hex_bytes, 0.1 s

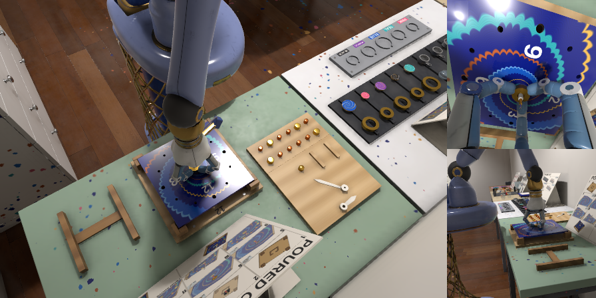R -68 673 332, 1 100 0, 31 -1 -95, 20, tips 0 -19 131, 15 10 131, -14 9 131. Base. Camera 715, 1 86 50, 100 -1 0

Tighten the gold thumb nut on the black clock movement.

80280580380A807ADBF67800800800800800800800800800800800800
